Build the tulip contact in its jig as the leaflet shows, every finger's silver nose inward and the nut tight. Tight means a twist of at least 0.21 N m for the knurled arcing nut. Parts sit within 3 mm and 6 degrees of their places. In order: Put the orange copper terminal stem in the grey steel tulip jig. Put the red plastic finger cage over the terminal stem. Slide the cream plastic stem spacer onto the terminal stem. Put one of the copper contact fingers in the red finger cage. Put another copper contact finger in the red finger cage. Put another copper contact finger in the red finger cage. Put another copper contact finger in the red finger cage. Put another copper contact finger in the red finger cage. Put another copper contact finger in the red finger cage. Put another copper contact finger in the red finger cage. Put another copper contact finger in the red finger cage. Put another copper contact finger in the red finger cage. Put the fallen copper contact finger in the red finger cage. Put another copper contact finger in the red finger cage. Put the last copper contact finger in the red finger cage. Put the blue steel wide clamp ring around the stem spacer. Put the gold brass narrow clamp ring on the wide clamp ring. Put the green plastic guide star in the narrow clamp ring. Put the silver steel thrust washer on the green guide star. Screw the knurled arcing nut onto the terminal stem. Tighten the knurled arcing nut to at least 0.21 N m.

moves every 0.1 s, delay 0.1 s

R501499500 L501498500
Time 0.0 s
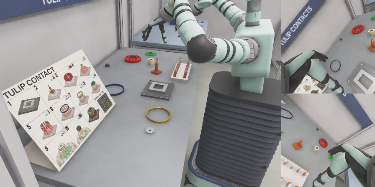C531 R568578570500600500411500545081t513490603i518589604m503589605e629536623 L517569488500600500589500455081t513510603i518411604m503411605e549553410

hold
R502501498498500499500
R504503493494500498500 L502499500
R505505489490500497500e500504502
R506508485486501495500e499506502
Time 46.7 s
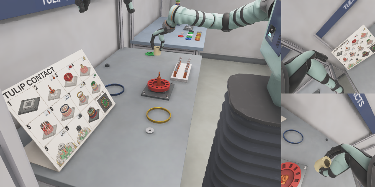C531 R523588505500600500430500571031t513517604i520560605m506561605e608558514 L481516362499600500598501482081t513510603i518411604m503411605e532495292

R505533466499511500500
R504534481499507499500
R502532494
R501524499
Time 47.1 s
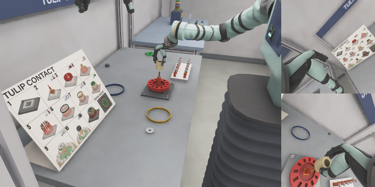C531 R524603493500600499440500580031t513517604i520560605m506561605e606567507 L481516361499600500598501482081t513510603i518411604m503411605e532495292

R502514500 L502498500500500499500
R502506501
R501501500
hold
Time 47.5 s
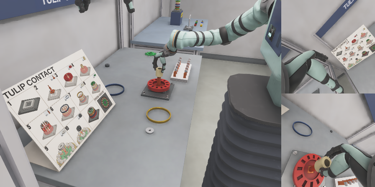C531 R524609493500600499440501580031t513517604i520560605m506561605e607568506 L481516361500600500598500482081t513510603i518411604m503411605e532495292

hold
hold
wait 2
R501499501
hold
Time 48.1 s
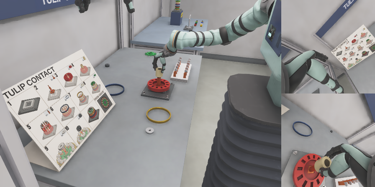C531 R524609493500600499440501580031t513517604i520560605m506561605e607568507 L481516361500600500598500482081t513510603i518411604m503411605e532495292

R501498501
hold
hold
hold
R501501499501500499500
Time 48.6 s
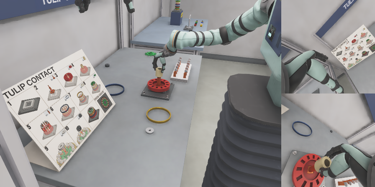C531 R524609493500600499440501580031t513517604i520560605m506561605e607568507 L481516361500600500598500482081t513510603i518411604m503411605e532495292

R501503498501500498500
R501503499
R501504500
R501504500
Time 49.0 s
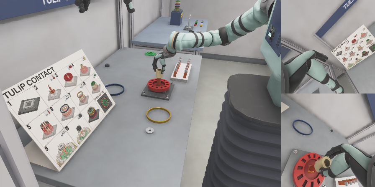C531 R524611493502600500440501580031t513517604i520560605m506561605e606569506 L481516361500600500598500482081t513510603i518411604m503411605e532495292

R501504499
R501504500
R501504500
R501504500
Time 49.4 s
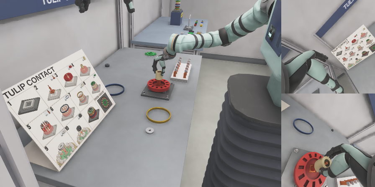C531 R524614493502600500440501580031t513517604i520560605m506561605e606569505 L481516361500600500598500482081t513510603i518411604m503411605e532495292

R501504500
R501504500
R501504500
R501504500t501517496i499493499m499491497
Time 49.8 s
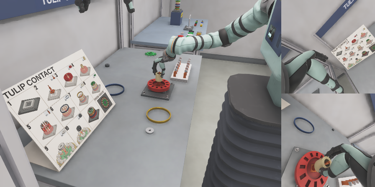C531 R524616493502600500440501580031t513517604i520560605m506561605e606570505 L481516361500600500598500482081t513510603i518411604m503411605e532495292

R501504500
R501504500
R501504500
R501504500
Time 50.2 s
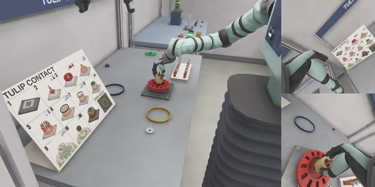C531 R524619493502600500440501580031t513517604i520560605m505561605e607571504 L481516361500600500598500482081t513510603i518411604m503411605e532495292

R501504500
R501504501
R501504501
R501504500
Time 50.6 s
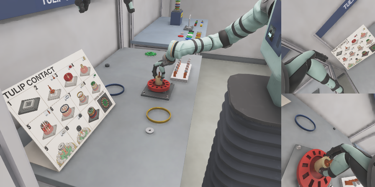C531 R524621493502600500440501580031t513517604i520560605m505560605e607571504 L481516361500600500598500482081t513510603i518411604m503411605e532495292

R501504500
R501504500
R501504500
R501502500
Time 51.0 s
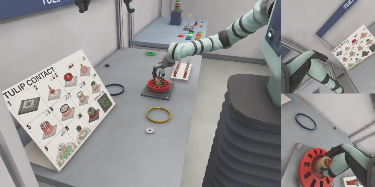C531 R524624493502600500440501580031t513517604i520560605m505560605e607572503 L481516361500600500598500482081t513510603i518411604m503411605e532495292

hold
hold
Rt500509499i499496500m500496499
Rt500499500i500499500m500499500
Ri500501500m500501500
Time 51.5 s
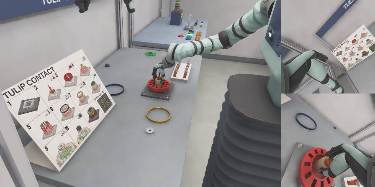C531 R524624493502600500440501580032t513516604i520560606m504561605e607572503 L481516361500600500598500482081t513510603i518411604m503411605e532495292

Rt500499500i500502500m500502500
Rt500499500i500503500m500503500
Rt500498500i500503500m500503500
R501498500t500492500i500509500m500508500
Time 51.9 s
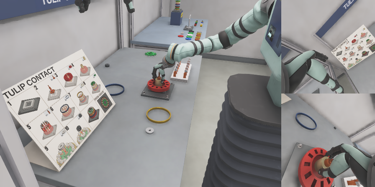C531 R524624493502600500440501580037t513514604i521563606m504564605e607572503 L481516361500600500598500482081t513510603i518411604m503411605e532495292

Rt500490500i500511500m501510500
Rt500492500
Rt500496500
hold
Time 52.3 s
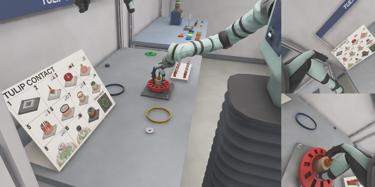C531 R524624493502600500440501580056t513505605i521574606m505573605e607572503 L481516361500600500598500482081t513510603i518411604m503411605e532495292

hold
R501494500
R501485500e498495504
R501476500e497492506
R501468500
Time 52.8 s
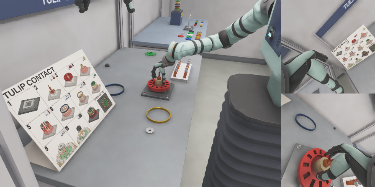C531 R524620493502600500440501580056t513505605i521574606m505573605e607570505 L481516361500600500598500482081t513510603i518411604m503411605e532495292

R501467500
R501472500
R501481500
R501491500
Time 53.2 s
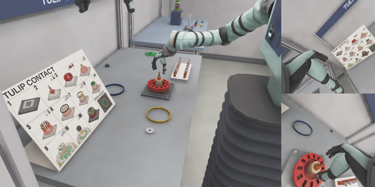C531 R524607493502600500440501580056t513505605i521574606m505573605e606568506 L481515361500600500598500482081t513510603i518411604m503411605e532495292

hold
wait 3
Ri499501500
Rt500497500i498505500m499491498
Rt500491500i496510500m499471483
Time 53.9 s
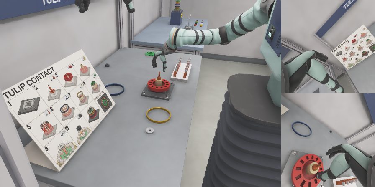C531 R524606493502600500440501580057t513504605i520575606m505572605e606568506 L481516361500600500598500482081t513510603i518411604m503411605e532495292

Rt500487499i495513499m499466468
Rt500488499i494510498m500473464
hold
Rt500496499
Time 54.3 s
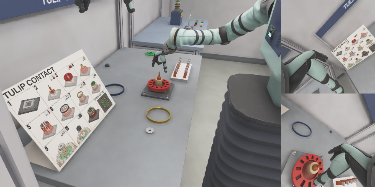C531 R524606493502600500440501580059t513491604i514588604m505537569e606568506 L481516361500600500598500482081t513510603i518411604m503411605e532495292

Rm501499495
Rm500500496
hold
hold
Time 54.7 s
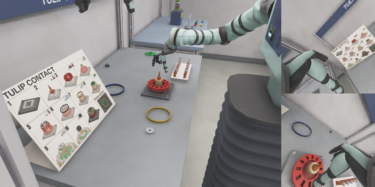C531 R524606493502600500440501580061t513489603i513589604m505536563e606568506 L481516361500600500598500482081t513510603i518411604m503411605e532495292

hold
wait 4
R507500511500504500500t500506501i500495501
R515502524500510500500t500512501i500488501
R523502537500516501500t500516501i500484501e519495510
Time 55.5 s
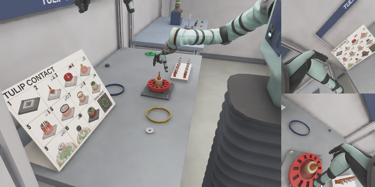C531 R527607498502600500446501584053t513494604i513583605m505536563e609568508 L481516361500600500598500482081t513510603i518411604m503411605e532495292

R528502547500522501500t500514500i500486500e522494511
R531501552500525500500t500513500i500487500e521494509
R531501553500526500500t500513500i500487500e520494507
R531501553501526500500t500513500i500488500e518493507 L501499500
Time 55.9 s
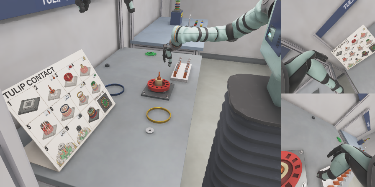C531 R540608520501600499479502598028t513511604i513566605m505536563e619565512 L481515362500600500598500482081t513510603i518411604m503411605e532495292

R531501553501525500500t500511500i500488500
R531502552501523500500t500509500i500493500
R531504552501521500500t500508500
R530510550501519500500t500503500i500497500
